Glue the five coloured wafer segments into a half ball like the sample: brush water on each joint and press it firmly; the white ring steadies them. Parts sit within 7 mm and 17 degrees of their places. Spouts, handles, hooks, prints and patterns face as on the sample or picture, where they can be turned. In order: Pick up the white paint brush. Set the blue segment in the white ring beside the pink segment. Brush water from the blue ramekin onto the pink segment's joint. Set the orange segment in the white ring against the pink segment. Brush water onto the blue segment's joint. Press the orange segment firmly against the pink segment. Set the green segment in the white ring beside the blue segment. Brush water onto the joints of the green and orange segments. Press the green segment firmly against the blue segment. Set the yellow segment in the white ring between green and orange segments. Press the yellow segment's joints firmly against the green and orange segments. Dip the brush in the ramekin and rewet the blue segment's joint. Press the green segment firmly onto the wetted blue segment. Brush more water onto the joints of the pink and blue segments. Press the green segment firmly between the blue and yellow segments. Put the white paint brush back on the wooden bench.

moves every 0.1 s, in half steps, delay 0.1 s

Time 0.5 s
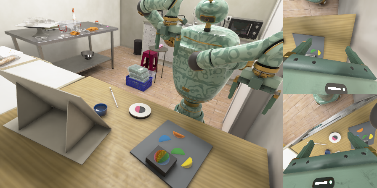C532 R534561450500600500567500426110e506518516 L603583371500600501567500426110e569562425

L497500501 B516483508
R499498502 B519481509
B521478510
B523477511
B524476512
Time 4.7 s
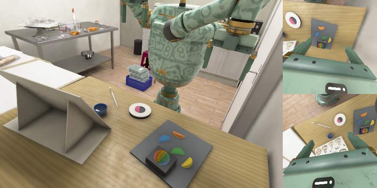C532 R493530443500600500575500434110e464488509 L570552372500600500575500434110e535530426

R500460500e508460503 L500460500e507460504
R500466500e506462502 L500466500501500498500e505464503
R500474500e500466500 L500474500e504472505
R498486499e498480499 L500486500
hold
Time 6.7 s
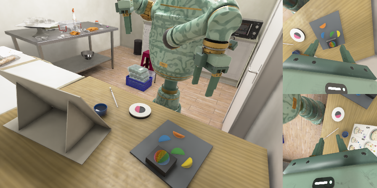C532 R488543445516599496478499402040e450494514 L553570365501600500518500402070e537542431

R490548505495574490500 L471568500499550502500
R488548504494574491500 L473568501500552500500
R488550504492574490500 L473570501500552500500
R485548505491574492500 L476572504499552502500e521558511
R485548505490574493500 L478572505499552502500
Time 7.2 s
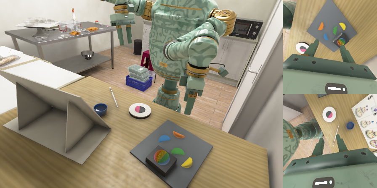C532 R485555446517597481426499433040e444503521 L546587365501600500475500403070e540554433

R483548503490574493500 L480572506499554502500
R483548503489574495500 L480572506500554500500
R482548505489574498500 L478570507500552500500e525546514
R482548505488574500500 L480570509499552502500e535554509
R482548505488574500500 L483572508499554502500e546560506
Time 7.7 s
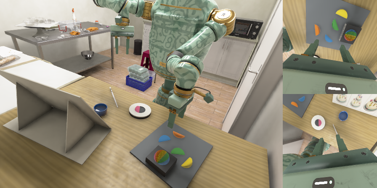C532 R480568447501593464400499494040e440511527 L540606367500600500432500427070e546567436

R480548509489574502500 L483572508499554502500e549556501
R480548509490574505500 L485568509499550502500e542544501
R479548510490574505500 L486562507499544502500e538534501
R478548512490574505500 L490546505500534500500e527522499
R478548512490574508500 L494528506500522500500
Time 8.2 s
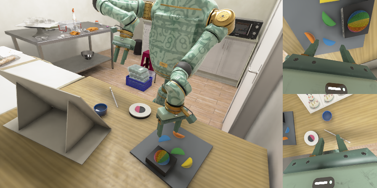C532 R474583449470589465423500564040e441519521 L535625369500600500406500467070e558581437

R480548513492572509500e525500440 L496512502
R481548514493572510500e537480429 L500504500499502502500
R480546516495574511500e544480426 L501498498
R482544517495574511500e540500435
R484548521498574511500e538518441
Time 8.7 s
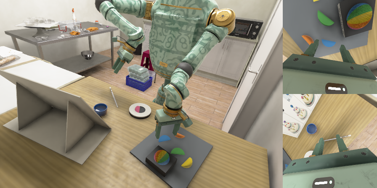C532 R468596453446583488480500598040e450518503 L535627369500600500404500471070e559581437

R484548521501574510500e536528449
R487546520502572511500
R489548521502572511500
R490548522502572511500
R491548521505572510500
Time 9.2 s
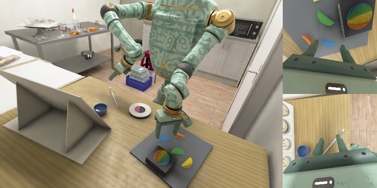C532 R465608458442578525540500592040e457527494 L535627369500600500404500471070e559581437

R494548520506572509500
R495548518507572507500
R496548517507568507500
R496550514506558506500
R498552511503542502500
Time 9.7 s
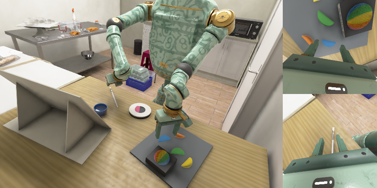C532 R463622463468570563590500544040e467546488 L535627369500600500404500471070e559581437

R498550506502526501500
R498538503
R499524502
R500512500
R500504500500500500500
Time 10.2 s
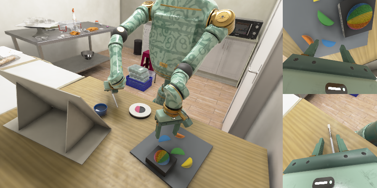C532 R463631464476570567594500534040e472554488 L535627369500600500404500471070e559581437

R500500500
hold
hold
R500502500
R501506498
R504508498
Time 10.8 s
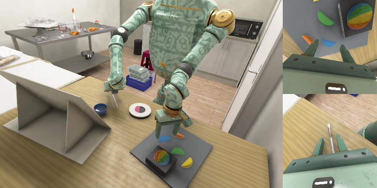C532 R463632463476570568594500533040e474555487 L535627369500600500404500471070e559581437

R504508498
R504510498
R503510499
R500510500
R500510500
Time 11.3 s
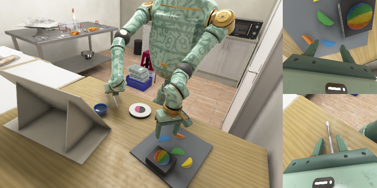C532 R464635463476570568594500534040e476556487 L535627369500600500404500471070e559581437

R500510500
R500510500
R500500500
hold
hold
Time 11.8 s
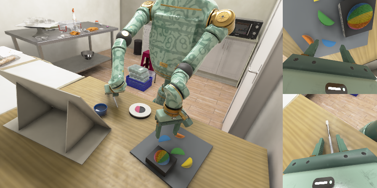C532 R464636463476569568594500534040e478558486 L535627369500600500404500471070e559581437

hold
hold
hold
L502508501
L502518504
L502528504
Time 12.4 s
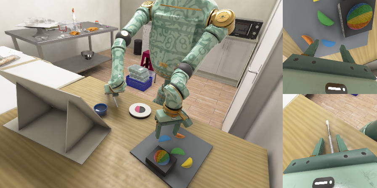C532 R463636463476570568594500533040e478558486 L535628370500600500404500471070e559582437

L502534504
L502534504
L502528501500500500497
L500518500500500500496
L500508500500500500497
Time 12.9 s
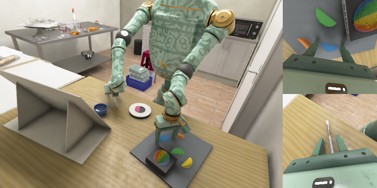C532 R463636463476570568594500533040e478558486 L535636370500600500404500471067e560583438

hold
L501502503500500500500
hold
hold
R502498501498500499460 L501500503500500500497
hold
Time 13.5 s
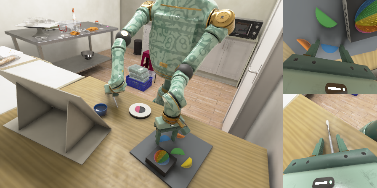C532 R463636463476570568594500533039e478558486 L535637370500600500404500471061e560583438

R500498500 L499500502500500500497
hold
R500498500 L500500500500500500497
hold
hold
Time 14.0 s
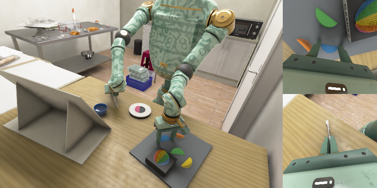C532 R464636463476570567594500534006e477557487 L535637370500600500404500471056e560583438

L502500501
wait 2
R500490500 L502492501
R500480500500498500500 L501480503
R496470495498486499500 L498464503500504500500e507504497
R493466488495472497500 L493456510500512500500e515510495
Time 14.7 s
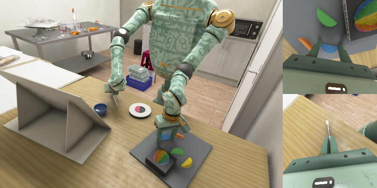C532 R463633463475570567594500535006e475555487 L535634370500600500404500471056e560583438

R488468475490452493500 L488462526500530500500e512512508
R486474467487436491500 L480472542500546500500e505512522
R482480465486428488500 L470484557500562500500
R484482463487426487500 L466490564500572500500
R486480460491424485500 L463494567502576501500e517522525
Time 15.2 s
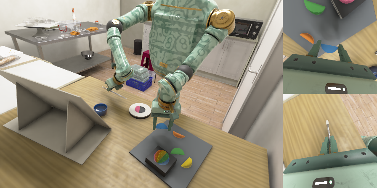C532 R459625454451580535558500582006e462543491 L529626382500600499402500518056e562587445

R489480459492424483500 L465496565501576498500e526524515
R490480460495424482500 L466496566501576498500e521518516
R492482461496426481500 L465494568502576501500e513512520
R492480464498426482500 L463494567502576501500e517512511
R496480466500424481500 L463498567500576500500e525512495
